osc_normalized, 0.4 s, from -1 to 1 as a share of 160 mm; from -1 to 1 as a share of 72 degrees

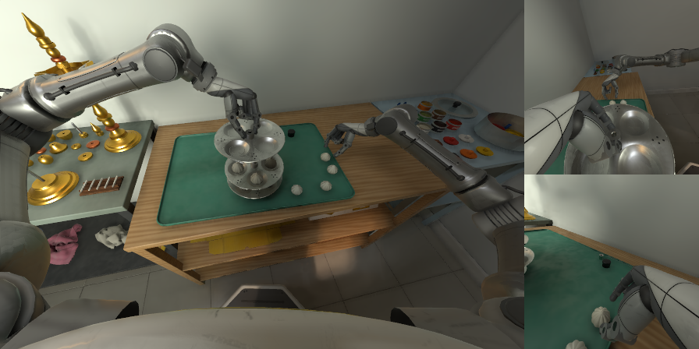R 662 -267 55, -16 37 -91, 91 40 0, 27, tips 14 21 134, 16 80 135, 7 47 80, -11 44 72. L 524 44 242, -34 -22 -91, -57 82 1, 8, tips 16 -34 134, 16 -68 135, 7 -49 68, -11 -46 61. Camera 133 0 536, 63 1 -78, 2 -100 0

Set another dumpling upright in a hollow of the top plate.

[0.000, 0.000, 0.000, 0.000, 0.000, 0.000, 0.48, 0.000, 0.000, 0.000, 0.000, 0.000, 0.000, 0.000, 0.000, 0.000, 0.000, 0.000, 0.000, 0.009, -0.037, -0.022, 0.000, 0.000, 0.000, 1.00, 0.000, 0.000, 0.000, 0.000, 0.000, 0.000, 0.000, 0.000, 0.000, 0.000, 0.000, 0.000]
